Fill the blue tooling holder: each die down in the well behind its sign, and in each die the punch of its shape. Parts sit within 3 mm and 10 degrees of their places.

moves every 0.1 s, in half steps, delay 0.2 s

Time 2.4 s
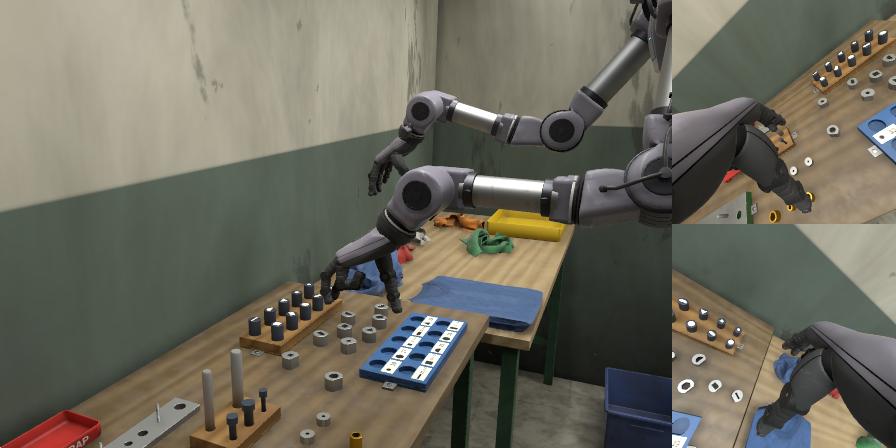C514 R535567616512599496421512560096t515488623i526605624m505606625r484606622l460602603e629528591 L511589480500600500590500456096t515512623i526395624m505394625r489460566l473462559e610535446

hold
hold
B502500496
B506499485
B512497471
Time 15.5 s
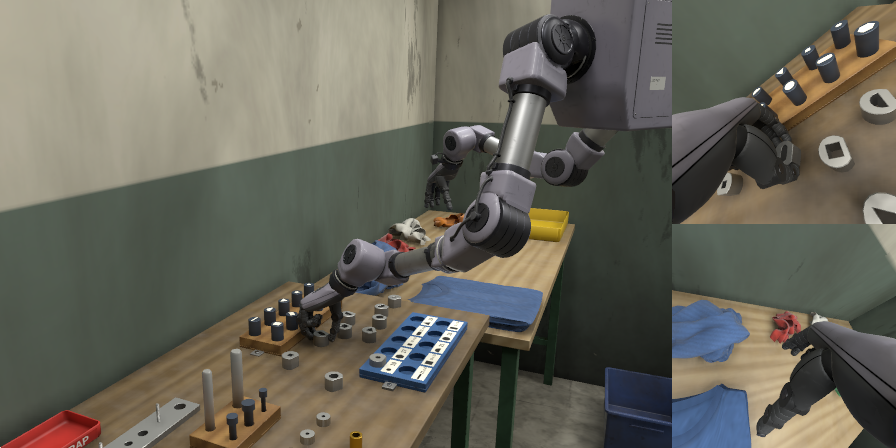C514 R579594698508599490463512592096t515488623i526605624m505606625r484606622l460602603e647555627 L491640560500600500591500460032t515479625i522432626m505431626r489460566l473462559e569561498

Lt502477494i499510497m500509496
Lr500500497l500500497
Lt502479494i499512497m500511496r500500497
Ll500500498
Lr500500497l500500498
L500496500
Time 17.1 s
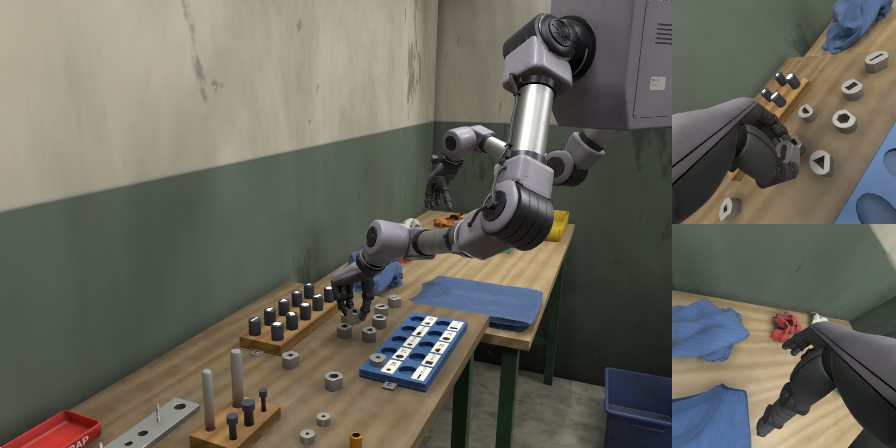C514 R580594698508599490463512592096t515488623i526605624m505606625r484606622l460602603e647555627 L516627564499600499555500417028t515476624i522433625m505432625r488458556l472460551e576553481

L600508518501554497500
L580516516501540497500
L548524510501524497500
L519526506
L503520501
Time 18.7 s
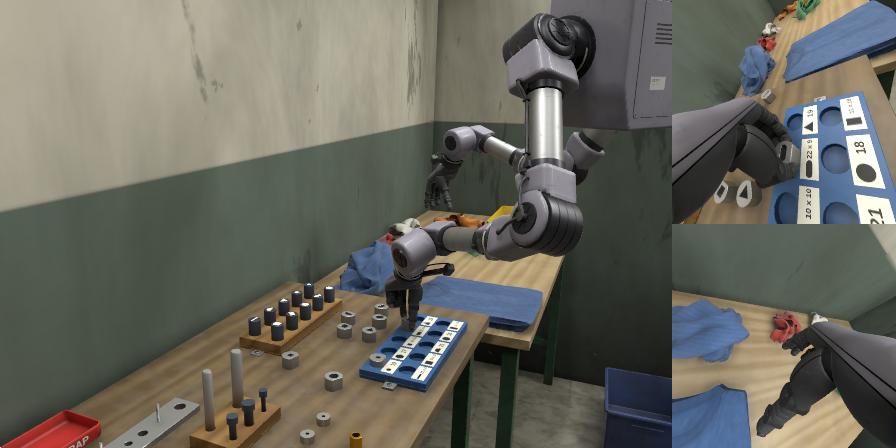C514 R579594698508599490463512592096t515488623i526605624m505606625r484606622l460602603e647555627 L543636569503600498507498400028t515476624i522433625m505432625r488458556l472460551e586558485

hold
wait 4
L501504497t501489498i500506499m500506499
L501508497t500501500i500501500m500501500
Li500499500m500499500
L499496498
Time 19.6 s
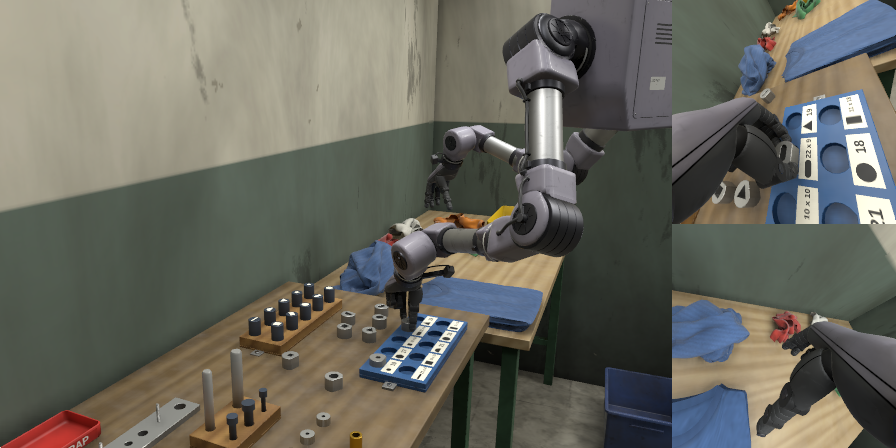C514 R579594698508599490463512592096t515488623i526605624m505606625r484606622l460602603e647555627 L543637569503600498507498400029t515476624i522432626m505431626r488458556l472460551e587558486

L499482498t500500499i500499500m500499500
L495468504500496500500t500501500i500499500m500499500
L472462523501478502500t500505500i500495499m500496499
L446466545501458504500t500508501i501490500m500492500r500502505l500501504
L428480561501446504500t500507500r500503506
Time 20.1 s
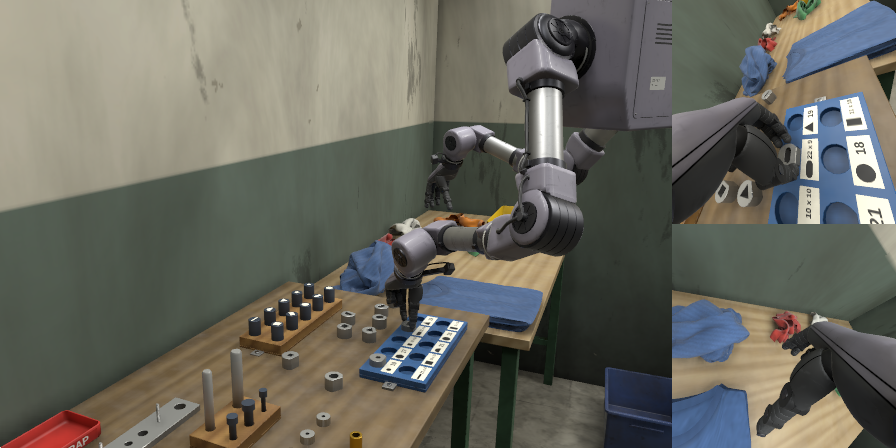C514 R579594698508599490463512592096t515488623i526605624m505606625r484606622l460602603e647555627 L542633569503600498509498400033t515478624i522431626m505429625r488458556l472460551e586557485

L430496561501448504500r500502508l500501504
L448510546501462504500m500498500l500501504
L471518527501478504500r500500504l500501504
L489516510l500501504
Ll500501502
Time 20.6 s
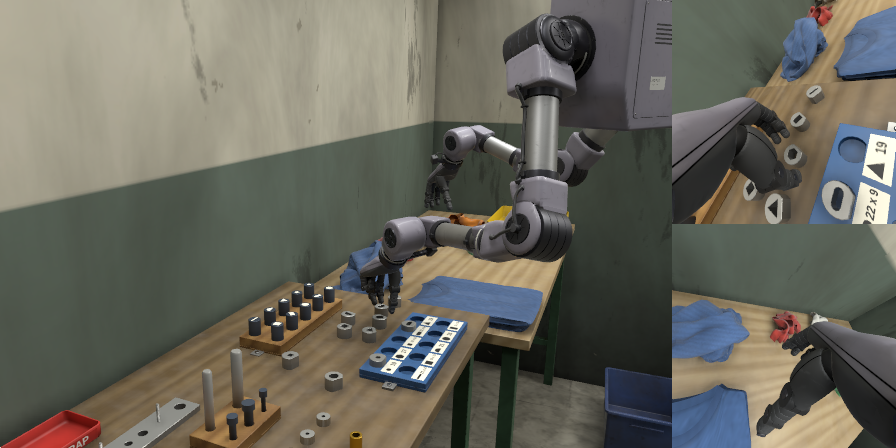C514 R579594698508599490463512592096t515488623i526605624m505606625r484606622l460602603e647555627 L527631582501600500548500412049t515485624i523421626m505421625r489460565l473461557e587565500

hold
hold
L500518500t500498500i500502500m500502500
L500534500t500495500i500505500m500505500
L500540500i499506499
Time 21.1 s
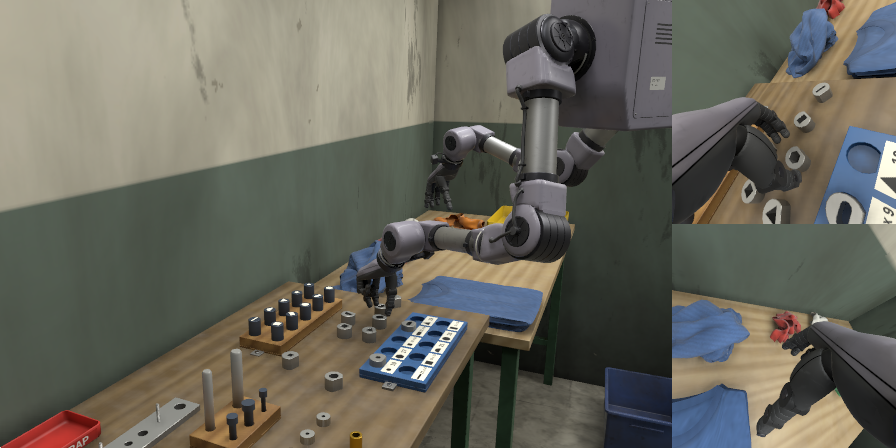C514 R579594698508599490463512592096t515488623i526605624m505606625r484606622l460602603e647555627 L526633583500600500548500412049t515485624i523421626m505421625r489460566l473462559e588566501

L500532500t500496500i499506499m500505500
L500520500t500496500i499505500m500505500
Lm500505500
Lt500497500i500504500m500505500
Lt500497500i499505500m500505500
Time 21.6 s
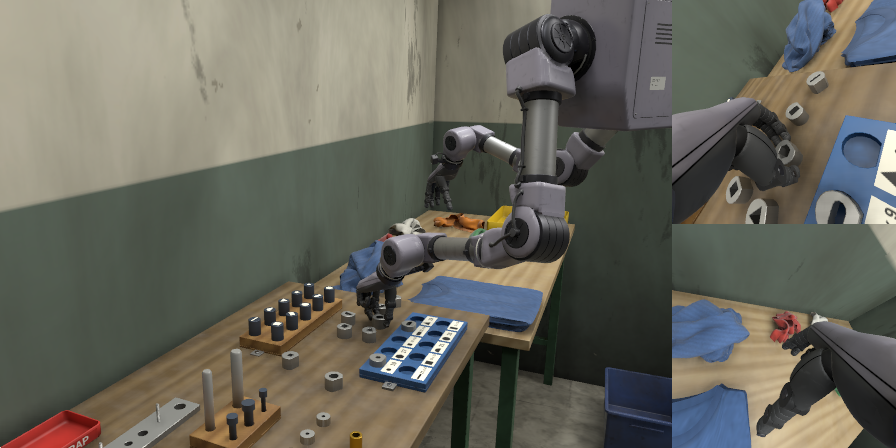C514 R579594698508599490463512592096t515488623i526605624m505606625r484606622l460602603e647555627 L526640583500600500548500412034t515479624i523430625m505430625r489460566l473462559e589567504

Lt500496500i499505500m500502500
Li500501499m500502499
Lt501488498i500504499m500505498r500499498l500500498
Lt502480495i499508498m500509497r500500497
Lt502479494i499510497m500510496l500500497
Lt502479494i499512497m500512496r500500497
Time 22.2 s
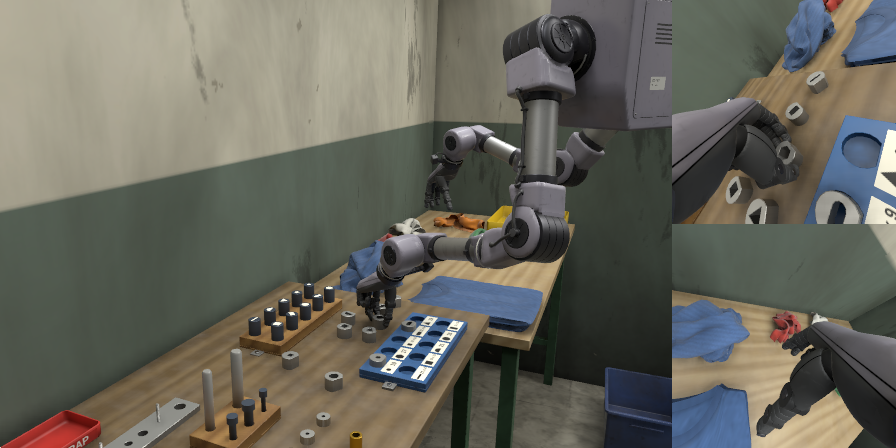C514 R579594698508599490463512592096t515488623i526605624m505606625r484606622l460602603e647555627 L526640583500600500548500412030t515477624i522432625m505432625r489460565l473462558e589567504

Lr500500497l500500498
Ll500500498
Lt502479494r500500497l500500498
hold
L499490498500502500500r500499497l500499498
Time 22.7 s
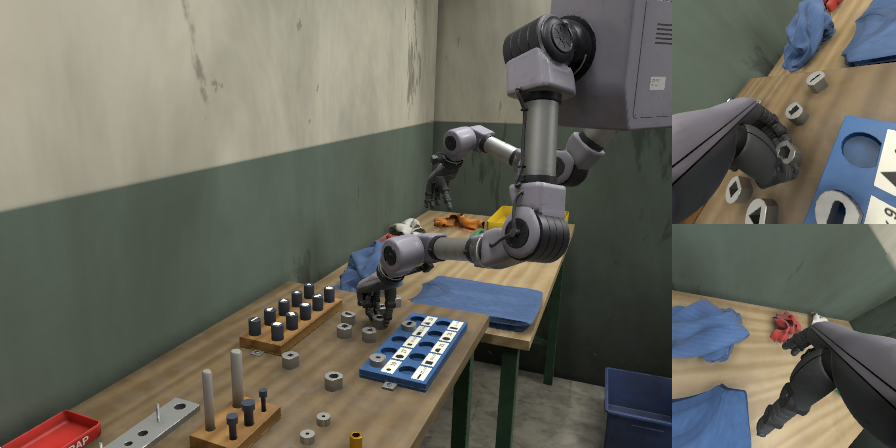C514 R579594698508599490463512592096t515488623i526605624m505606625r484606622l460602603e647555627 L526640583500600500548500412028t515476624i522433625m505433625r489460560l473462555e589567504

L501474496500508500500
L500458475500524500500
L500448445500548500500r500499499l500499498
L502456415498568501500
L506468398499584498500
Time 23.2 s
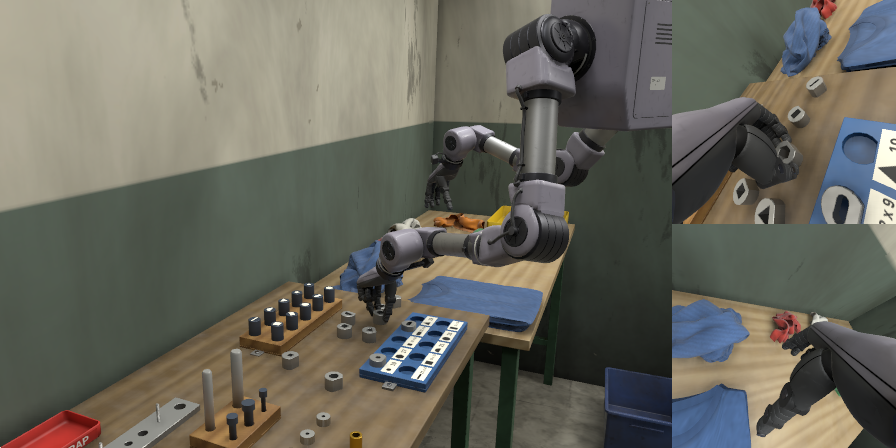C514 R580594698508599490463512592096t515488623i526605624m505606625r484606622l460602603e647555627 L526634580500600500538500408028t515476624i522433625m505432625r488459557l473461552e582562494

L508486391499590498500r500499499l500499500
L507494387499592498500
L504500392499582498500
L503502401501570497500
L504510422501550497500
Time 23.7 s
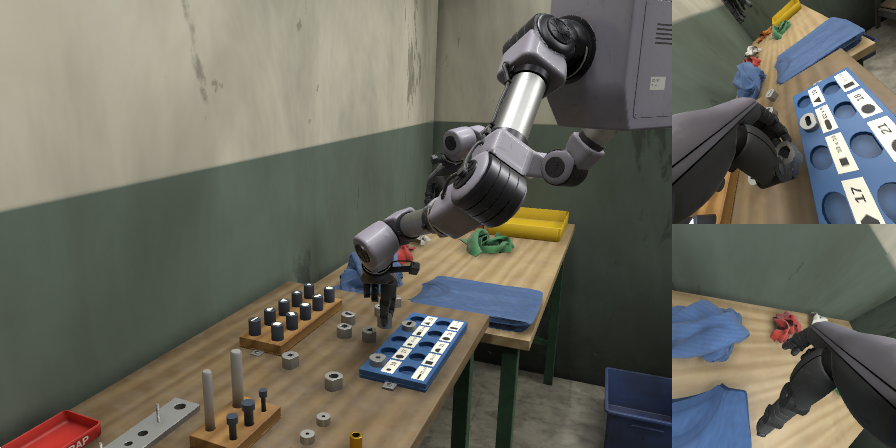C514 R579594698508599490463512592096t515488623i526605624m505606625r484606622l460602603e647555627 L528629551499600499460499408028t515476624i522433625m505432625r488458556l472460551e552534474

L502520453499528498500
L502522480499512498500
hold
hold
hold
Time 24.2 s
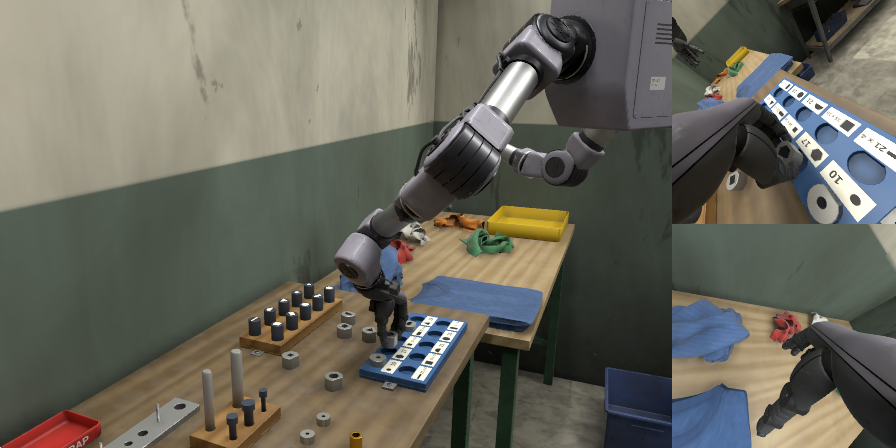C514 R580594698508599490463512592096t515488623i526605624m505606625r484606622l460602603e647555627 L529632540500600500438500421028t515476624i522433625m505432625r488457556l472460551e548531474

L500500500
L500504500498504501500
L499508498497510503500
L500512500499510503500
L499516498
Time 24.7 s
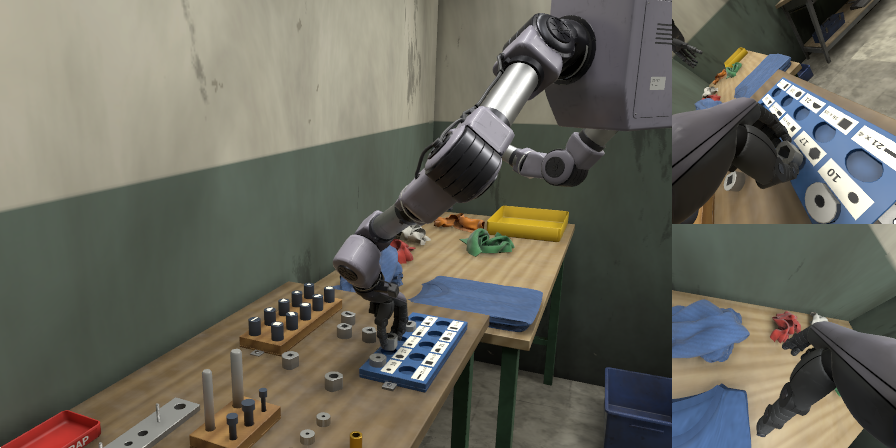C514 R579594698508599490463512592096t515488623i526605624m505606625r484606622l460602603e647555627 L528633540499600499436499423028t515476624i522433625m505432625r488457556l472460551e549533475

L500514500
L498508501t500481495i500506498m500515495
hold
Lt497483495
hold
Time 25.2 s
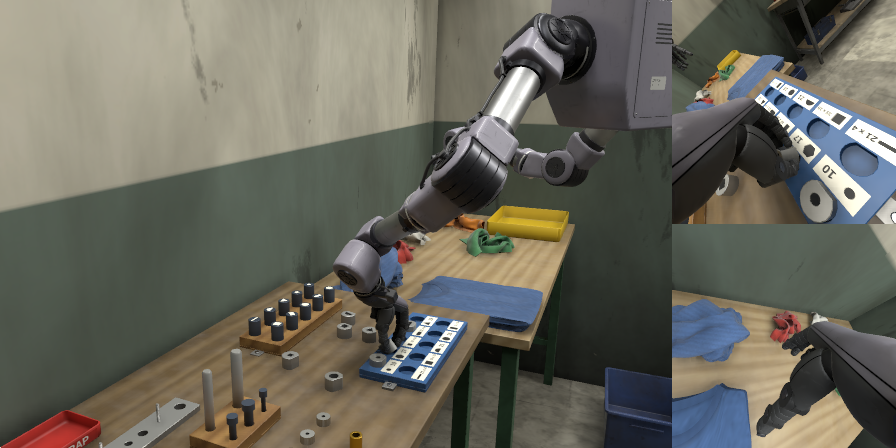C514 R580594698508599490463512592096t515488623i526605624m505606625r484606622l460602603e647555627 L529636539500600499434499425022t517473624i522440624m505431626r488457556l472460551e551536476

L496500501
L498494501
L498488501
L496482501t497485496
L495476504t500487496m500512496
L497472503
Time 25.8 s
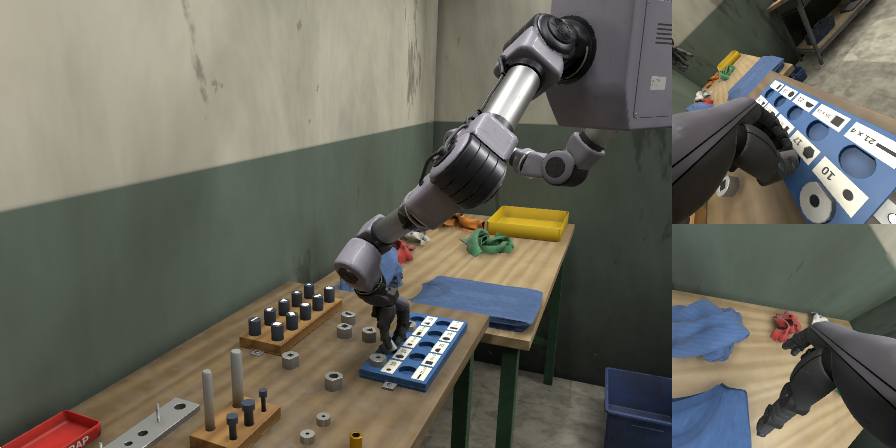C514 R580594698508599490463512592096t515488623i526605624m505606625r484606622l460602603e647555627 L529634538499600499434499425013t516467622i521444622m505433626r488457556l472460551e549532475

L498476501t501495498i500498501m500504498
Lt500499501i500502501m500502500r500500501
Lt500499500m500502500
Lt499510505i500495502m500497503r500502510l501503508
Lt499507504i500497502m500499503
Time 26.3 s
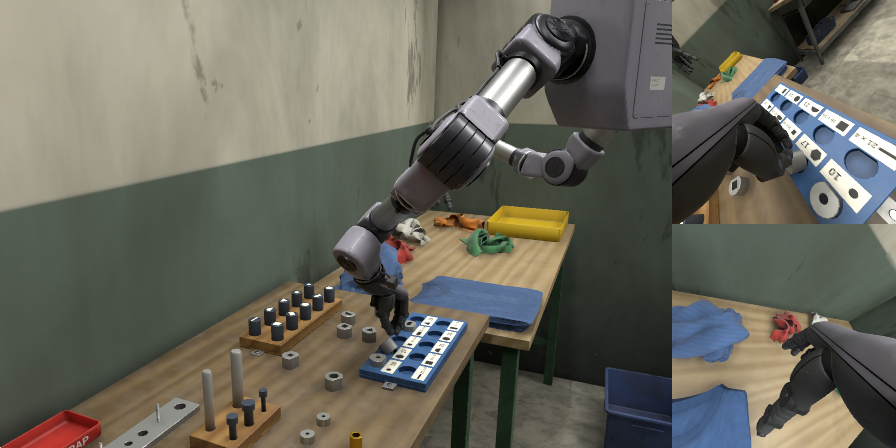C514 R579594698508599490463512592096t515488623i526605624m505606625r484606622l460602603e647555627 L529629539499600499434499425000t516457620i521445623m505445622r488457556l472460551e545526473

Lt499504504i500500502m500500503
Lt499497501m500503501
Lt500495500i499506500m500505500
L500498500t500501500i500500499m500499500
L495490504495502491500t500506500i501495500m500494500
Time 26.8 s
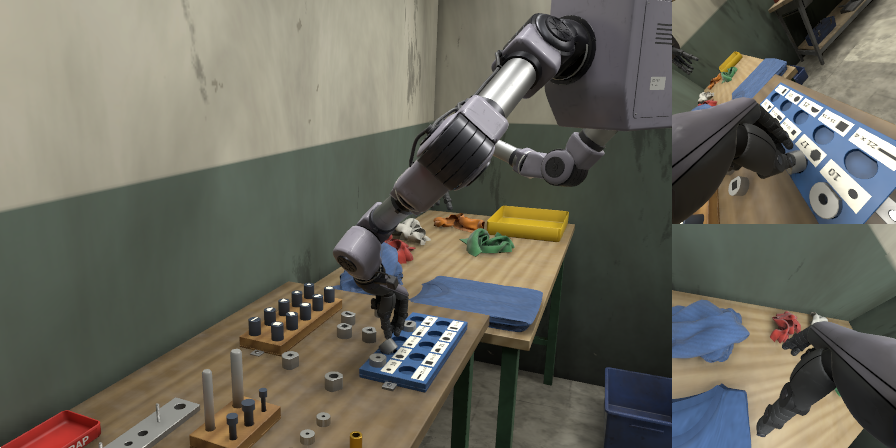C514 R579594698508599490463512592096t515488623i526605624m505606625r484606622l460602603e647555627 L529629539499600499434499425003t515462625i521443626m505445626r489459566l473463559e545526473

L487482507489502481500t500510500i501490500m500489500
L482482510487500475500t500511500i501489500m500489500
L484488508485500476500t500511500i501489500m500489500
L486496507485502476500t500512500i501489500m500489500
L486502509487502475500t500512500i501489500m500489500
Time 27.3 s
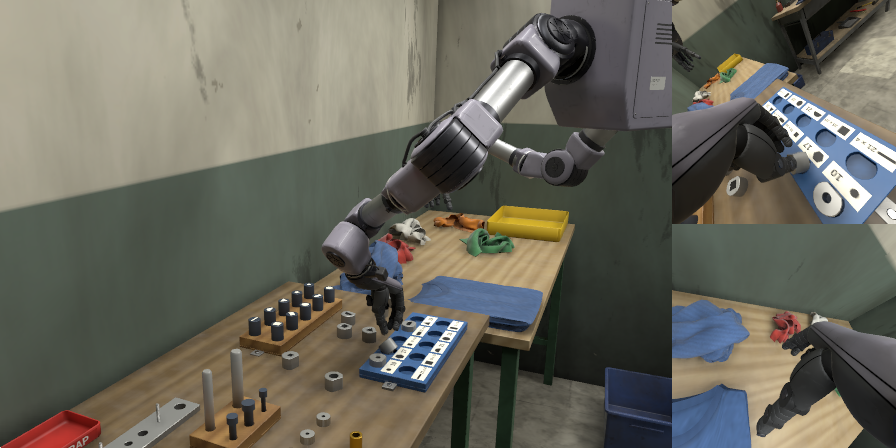C514 R579594698508599490463512592096t515488623i526605624m505606625r484606622l460602603e647555627 L527626540512599492434502425021t515471624i522435625m505435625r489459566l473463559e543531479

L486506509487500475500t500509500i501491500m500491500
L486508509484500474500
L484510510484502474500
L484512510485502476500
L486514509485502476500
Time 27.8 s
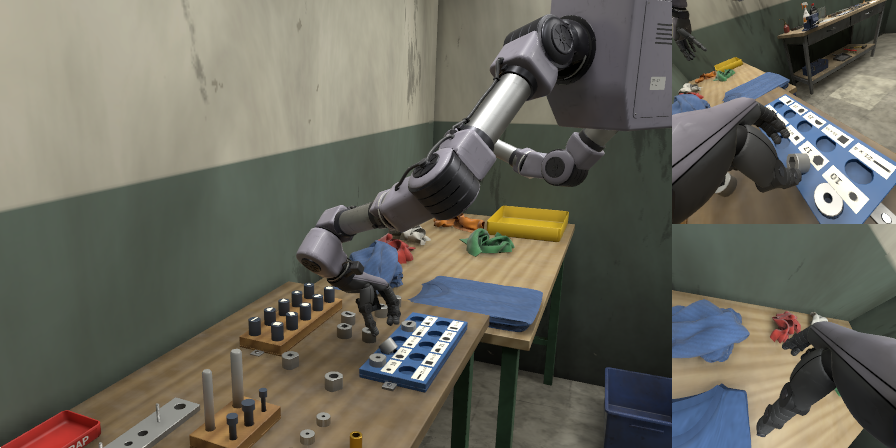C514 R579594698508599490463512592096t515488623i526605624m505606625r484606622l460602603e647555627 L524627542536591478434508425049t515485625i523421625m505421625r489459566l473463559e544546495

L487514507486502477500
L492510507490500484500
L497504503495500493500
hold
hold
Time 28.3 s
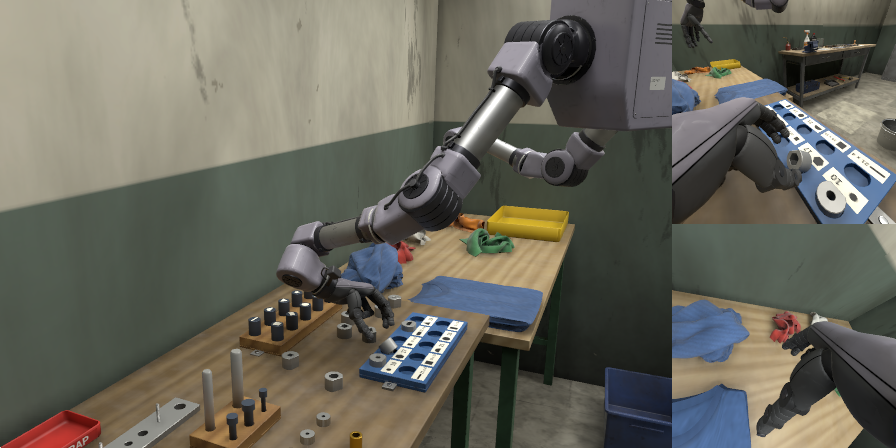C514 R579594698508599490463512592096t515488623i526605624m505606625r484606622l460602603e647555627 L522629543550581470436512424049t515485625i523421625m505420625r489459566l473463559e542553513

L508520497488502496500t500497500i500501500m500502500
L515538495478504493500t500493500i500505500m500505500
L522540496483504493500m500505500
L518528491t500495500i500505500m500505500
L509516490498502501500t500496500i500505500m500505500
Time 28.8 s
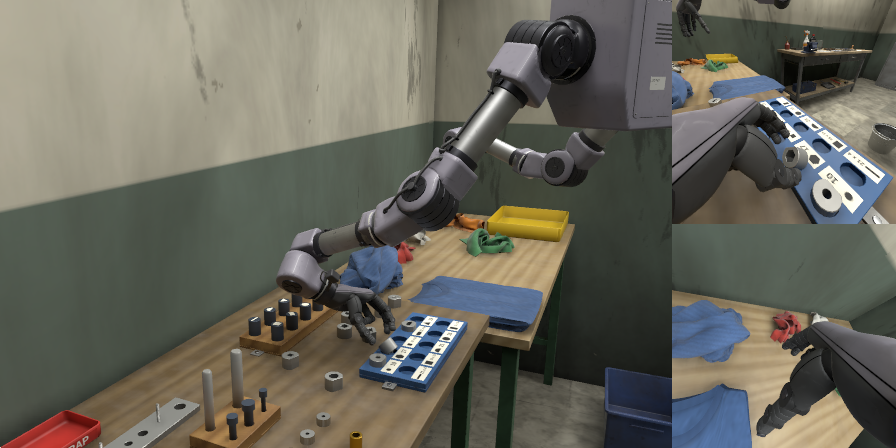C514 R579594698508599490463512592096t515488623i526605624m505606625r484606622l460602603e647555627 L524633542552577462435507425042t515481625i523423625m505424625r489459566l473463559e543555522

Lt500496500i500505500m500505500
Lt500496500i500505500m500505500
Lt500499500i500505500m500505500
Lt500501500i500505500m500501500
Li500505500
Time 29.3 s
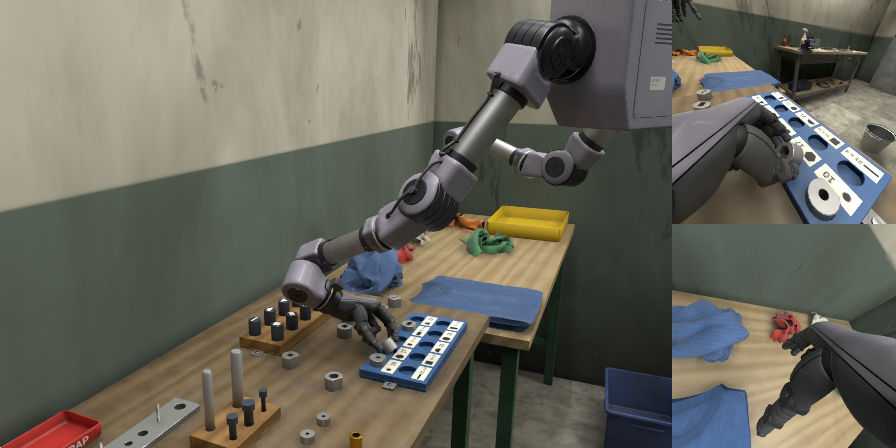C514 R579594698508599490463512592096t515488623i526605624m505606625r484606622l460602603e647555627 L526636541552576461434506425031t515476625i522431625m505430626r489459566l473463559e543556523

Li499505500
Lt500493499i500502499m500504499
Lt501485497i500506498m500507498r500500498l500499498
Lt502478494i499509497m500511497r500500497l500500497
Lt502481495m500510497
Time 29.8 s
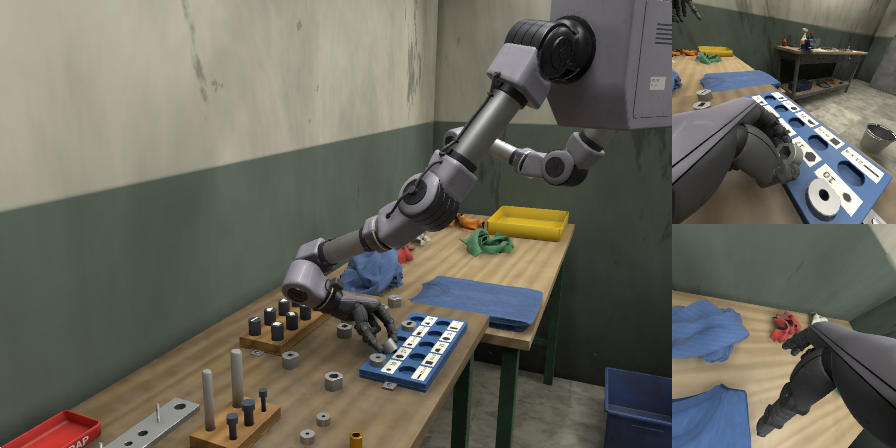C514 R579594698508599490463512592096t515488623i526605624m505606625r484606622l460602603e647555627 L526636541552576461434506425029t515477625i522435626m505431625r489459566l473463559e543556523

Lt501485496i499508498m500508497r500500497l500500498
Lt501484496m500509497r500500497l500500498
Lt501486496m500508497l500500498
Lr500500497l500500498
L500496500l500499498
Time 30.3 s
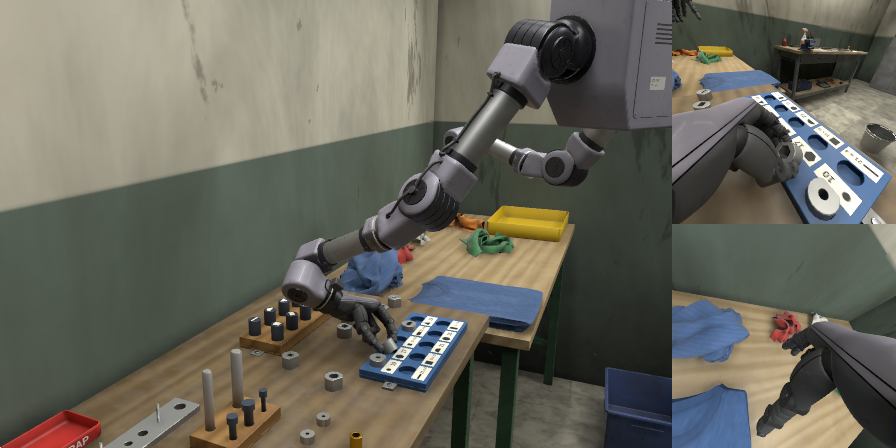C514 R579594698508599490463512592096t515488623i526605624m505606625r484606622l460602603e647555627 L526636541552576461434506425027t515475624i522435625m505431625r489459560l473463554e543556523

L500492500r500499497l500499498
L500484500503502501500
L500480500505506502500
L503476497514518510500t502485497i499507498r500499499l500499499
L505476496523530517500t502484496m500508497
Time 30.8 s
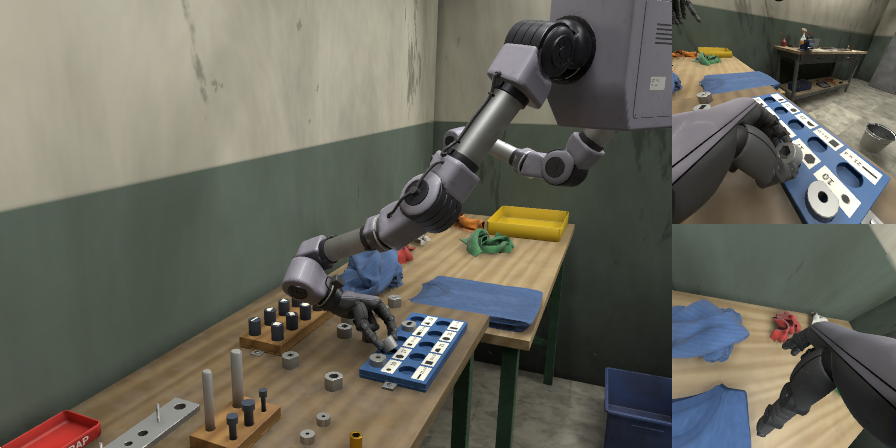C514 R579594698508599490463512592096t515488623i526605624m505606625r484606622l460602603e647555627 L526633541550577461432507427027t515475624i522436625m505431625r488458557l473462552e544556518

L509478495533542522500t502481495i499508497m500509497r500499499
L511486494538548525500t502479494i499509497m500510496l500499499
L511492494542552528500t502478494i499510497m500511496
L510498492542552530500
L509502490540550528500
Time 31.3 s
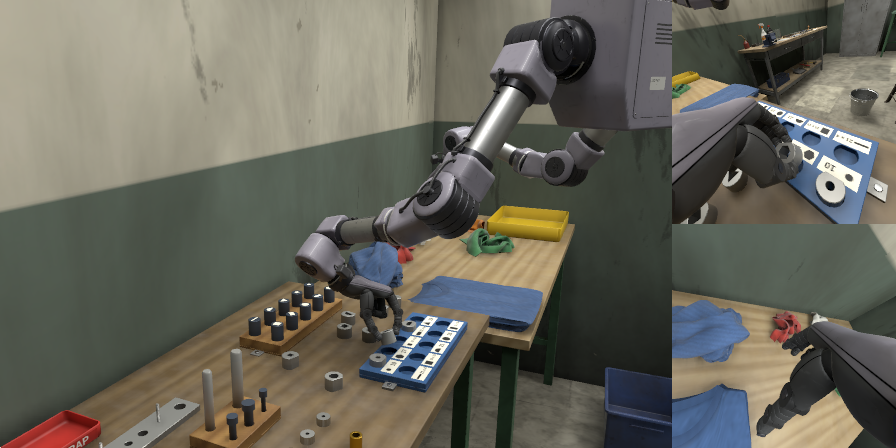C514 R579594698508599490463512592096t515488623i526605624m505606625r484606622l460602603e647555627 L527630540516596476407506464026t515475624i522436625m505431625r488457556l472460551e549553501

L507508491537546525500
L506510494528534518500
L503508497519522510500
L500504500508510506500
hold
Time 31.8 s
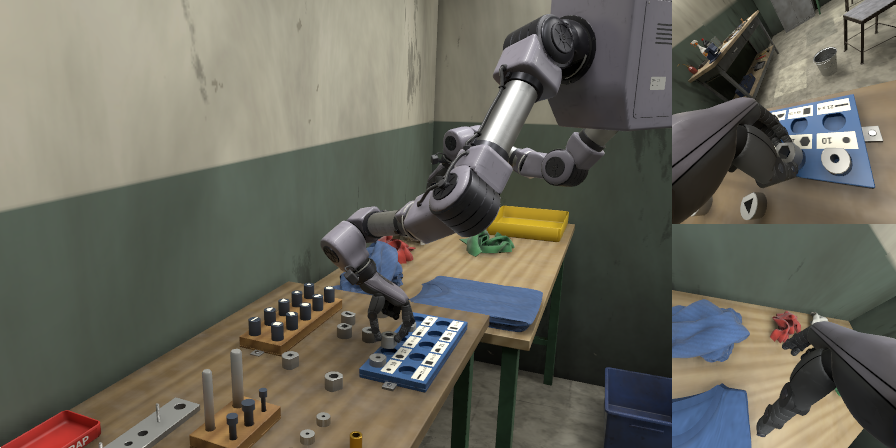C514 R580594698508599490463512592096t515488623i526605624m505606625r484606622l460602603e647555627 L528632539496600498400496494026t515475624i522436625m505431625r488457556l472460551e553549489

L500500500
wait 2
L502506499500496500500
L501512497
L501516497500496500500
L500516500
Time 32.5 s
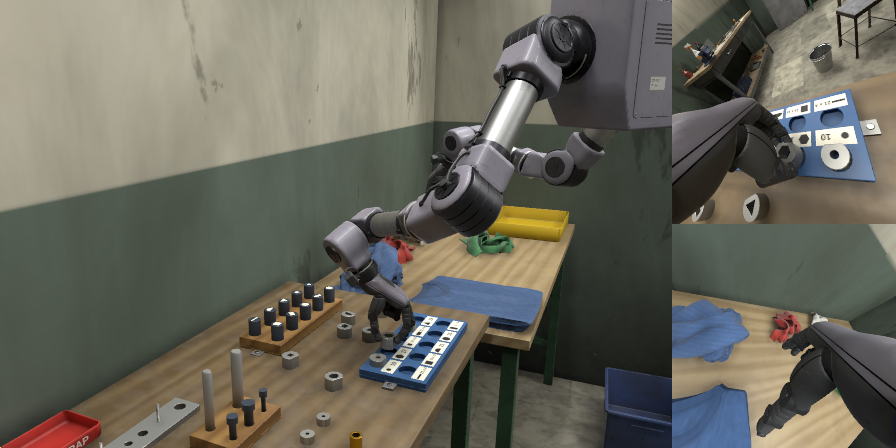C514 R579594698508599490463512592096t515488623i526605624m505606625r484606622l460602603e647555627 L528633539495600499400495493026t515475624i522436625m505431625r488457556l472460551e554549489

hold
L500504500
hold
hold
L500506500t503484496i499507498m500508497
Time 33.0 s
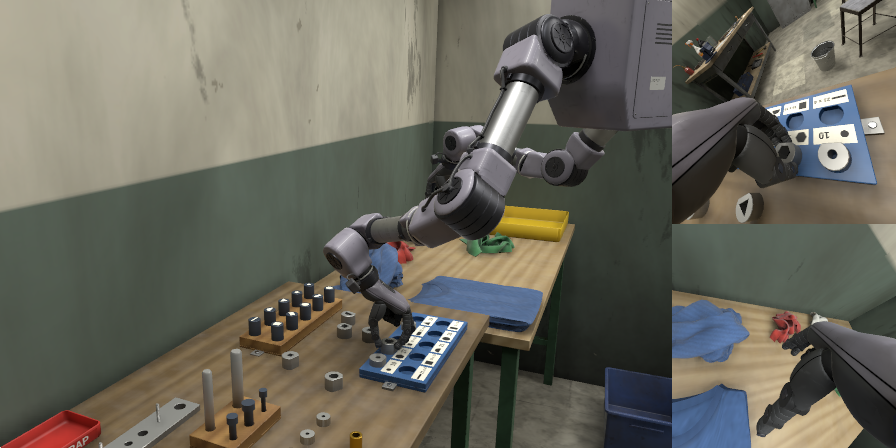C514 R579594698508599490463512592096t515488623i526605624m505606625r484606622l460602603e647555627 L528636539495600499400495492026t514475624i522436625m505431625r488457556l472460551e555551490

L499512498t501495499i500503499m500503499
Lt500501500i500499500m500499500
L499498498
L499486498i500499500m500499500
L496474499501496502500t500501500i500499500m500499500
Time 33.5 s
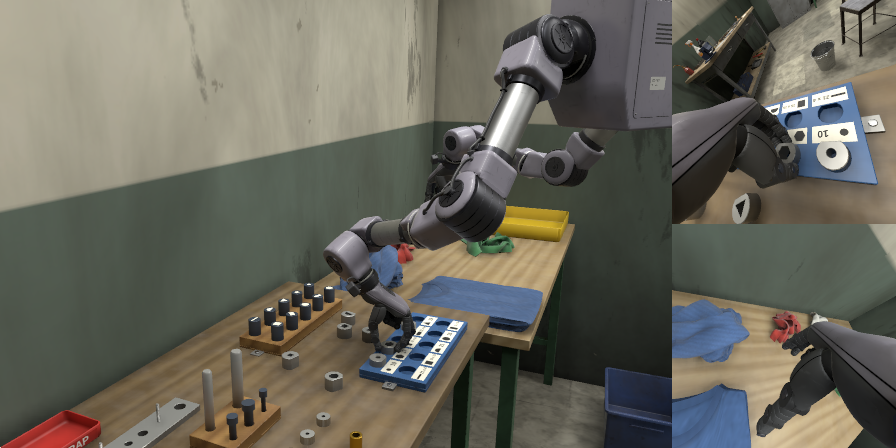C514 R579594698508599490463512592096t515488623i526605624m505606625r484606622l460602603e647555627 L528637539495600499400495492030t514477624i522434625m505430625r488457556l472460551e556551491

L469464496502480499500t500502500i500497500m500497500
L439462490502462499500t500506500i501491500m500494500r500501503l500501502
L410472485503440497500t500509500i501488500m500491500r500502506l501502505
L395488484505422496500t500507500i501490500m500494500r500503507l501502506
L389496486505414496500r500501506l500501505
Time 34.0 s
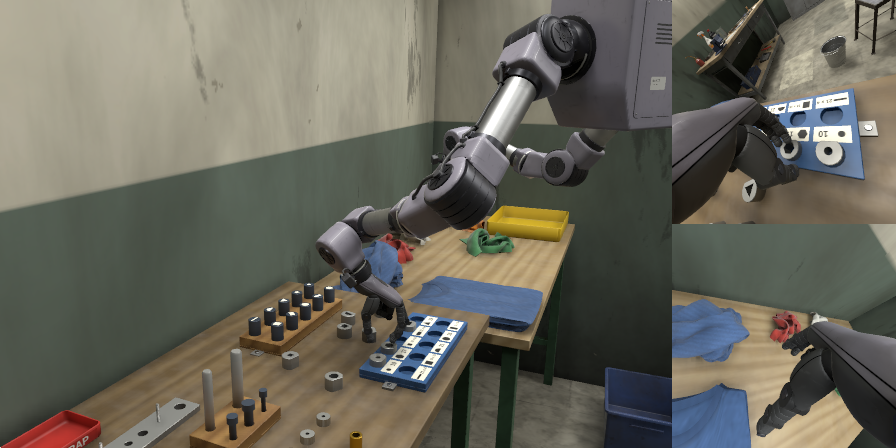C514 R579594698508599490463512592096t515488623i526605624m505606625r484606622l460602603e647555627 L520630538495600499403495474038t514480624i523428625m505425625r488458557l472461552e545540485

L393498485504414499500r500500504l500500504
L390500484504412499500t501500500
L392502483501418497500r500500502
L397504485501428497500
L411506487502442499500
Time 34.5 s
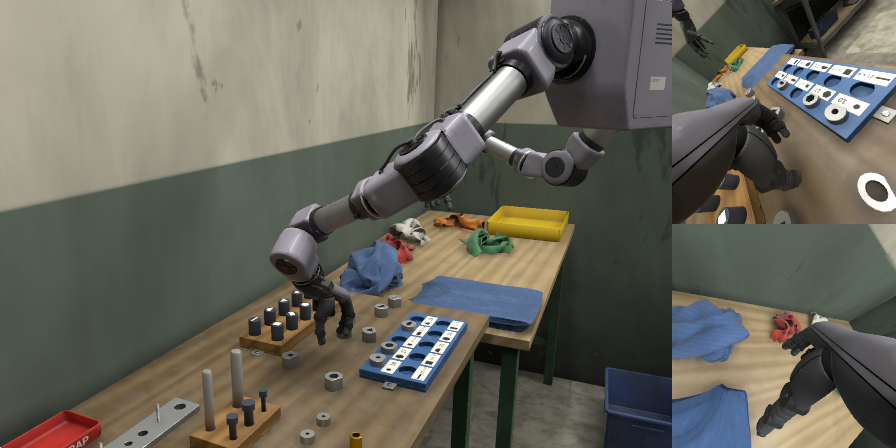C514 R579594698508599490463512592096t515488623i526605624m505606625r484606622l460602603e647555627 L492629534499600500447499415050t515486624i523421625m505421625r489460565l473462559e536534489

L440514492500462500500
L471520495500482500500
L489516500
L498508501498498501500
hold
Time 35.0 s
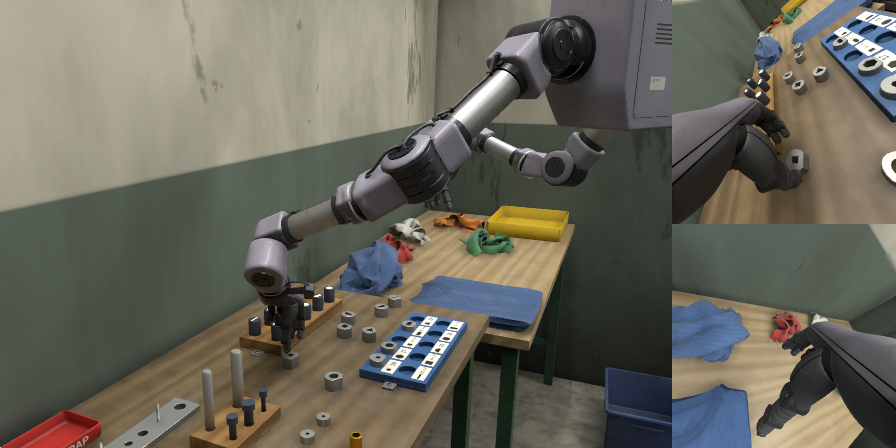C514 R579594698508599490463512592096t515488623i526605624m505606625r484606622l460602603e647555627 L476632532501600500481501402050t515486624i523421625m505421625r489460566l473462559e533538499

hold
hold
hold
L499516498t500496500i500503500m500504500
L499534498t500495500i500505500m500505500
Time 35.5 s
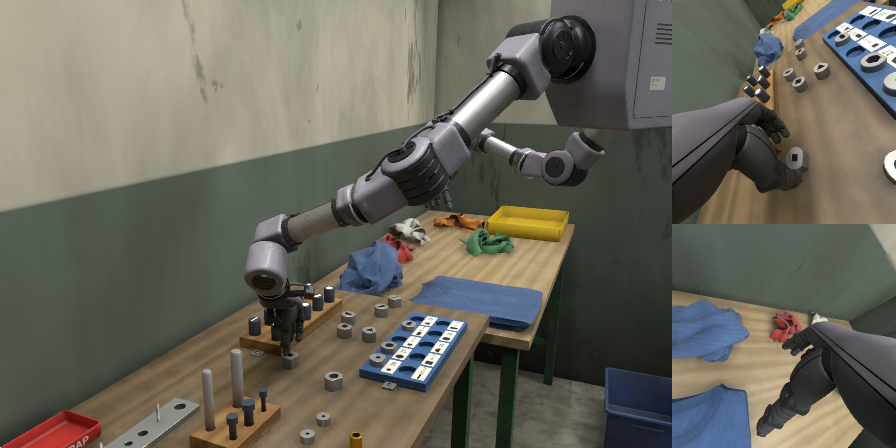C514 R579594698508599490463512592096t515488623i526605624m505606625r484606622l460602603e647555627 L476632532500600499482499402050t515486624i523421625m505421625r489460566l473462559e533538498

L501540502503500501500t500495500m500505500
L501532502t500496500i500505500m500505500
L500520500t500496500i500504500m500505500
Lt500496500i500504500m500505500
Lt500496500i500504500m500505500
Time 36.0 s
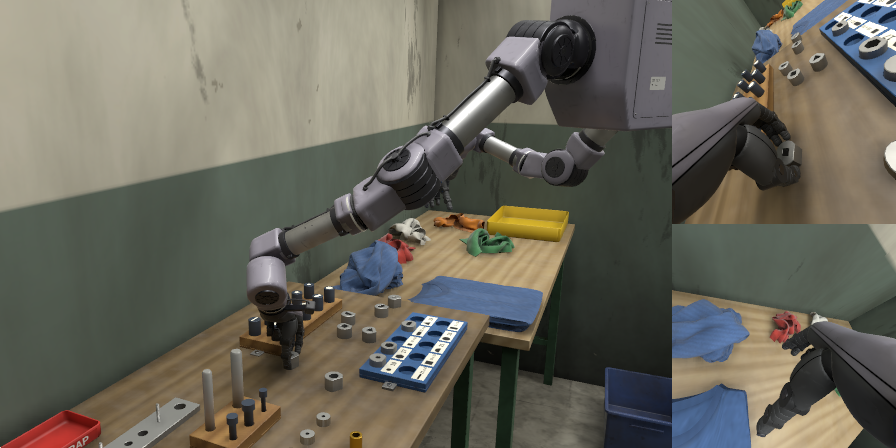C514 R579594698508599490463512592096t515488623i526605624m505606625r484606622l460602603e647555627 L476639532500600501482501402036t515479624i523428625m505428625r489460566l473462559e531542510

Lt500496500i500504500m500505500
Lt500501500i500504500m500500499
Lt500496499i500501500m500502499
Lt501487497i500504499m500506498r500500498l500500499
Lt501479495i499507498m500510497r500500497l500500497
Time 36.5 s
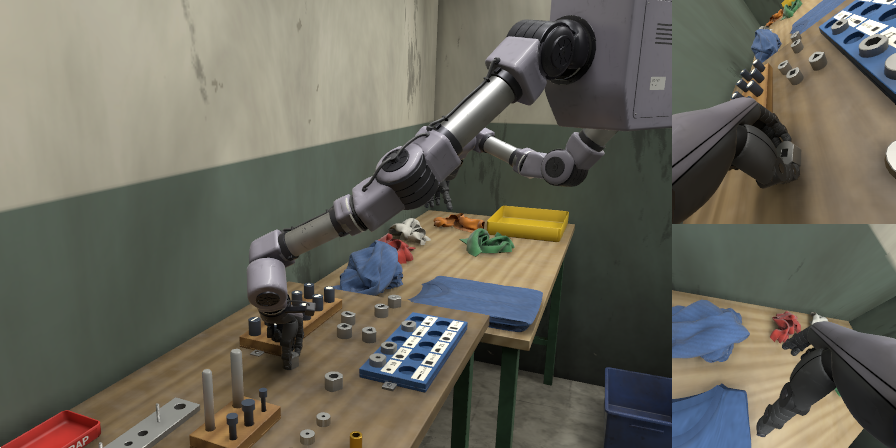C514 R579594698508599490463512592096t515488623i526605624m505606625r484606622l460602603e647555627 L476640532500600500482500402032t515478625i522432625m505431625r489460566l473462559e531542510

Lt501484496i500506498m500508497
Li500506498r500500497
Lm500509498r500500497l500500498
Ll500500498
L499496498r500500497l500500498
L500484500l500499498
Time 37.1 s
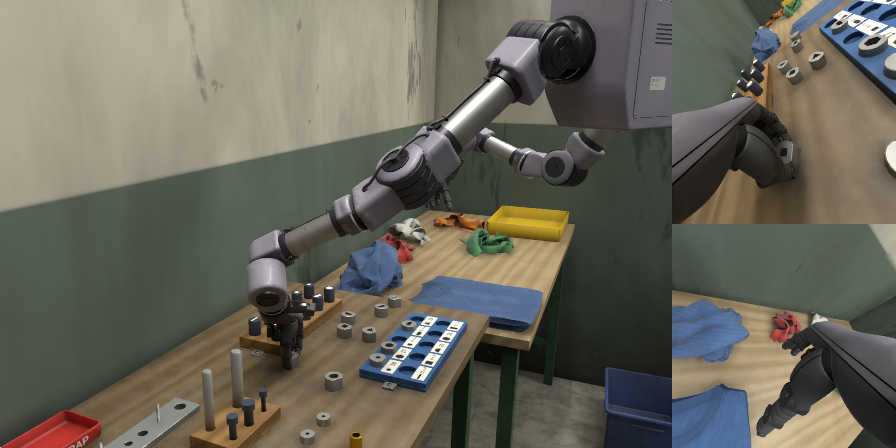C514 R579594698508599490463512592096t515488623i526605624m505606625r484606622l460602603e647555627 L476640532500600500482500402029t515476624i522432625m505431625r489460561l473462555e531542510

L507468502498498501500
L527460510500494500500r500499497l500499498
L551458518500494500500t501484496i499507499m500510496l500499498
L573464527502492499500t502481495i499508498m500511495
L596472538502488499500t502479494i499509498m500512495r500499499l500499499
